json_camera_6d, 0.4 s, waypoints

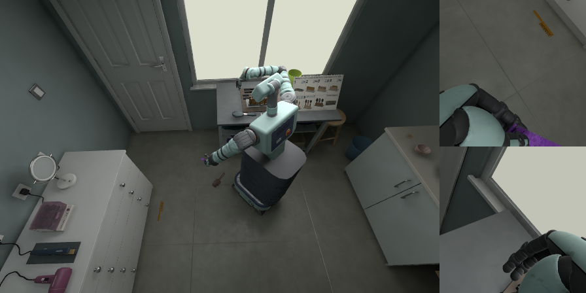R 157 -493 1538, -8 66 75, -27 -73 62, 26, tips 12 20 105, 18 59 105, 4 59 106. L -139 144 1785, -45 -23 86, 13 -97 -19, 0, tips 13 -35 105, 18 -45 105, 4 -46 105. Base. Camera 1996, -4 -57 -82
{"right": {"position": [0.157, -0.493, 1.538], "rotation": [-0.961, 0.150, -0.231, -0.265, -0.735, 0.624], "gripper": 0.026, "thumb": [0.012, 0.020, 0.105], "index": [0.018, 0.059, 0.105], "middle": [0.004, 0.059, 0.106]}, "left": {"position": [-0.139, 0.144, 1.785], "rotation": [-0.882, -0.030, -0.471, 0.134, -0.973, -0.189], "gripper": 0.000, "thumb": [0.013, -0.035, 0.105], "index": [0.018, -0.045, 0.105], "middle": [0.004, -0.046, 0.105]}, "base": [0.000, 0.000, 0.000]}

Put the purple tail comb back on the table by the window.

{"right": {"position": [0.148, -0.493, 1.552], "rotation": [-0.973, 0.145, -0.178, -0.223, -0.773, 0.594], "gripper": 0.026, "thumb": [0.012, 0.020, 0.105], "index": [0.018, 0.059, 0.105], "middle": [0.004, 0.059, 0.106]}, "left": {"position": [-0.189, 0.127, 1.754], "rotation": [-0.807, 0.004, -0.591, 0.307, -0.851, -0.425], "gripper": 0.000, "thumb": [0.015, -0.046, 0.101], "index": [0.017, -0.038, 0.102], "middle": [0.004, -0.042, 0.104]}, "base": [0.000, 0.000, 0.000]}
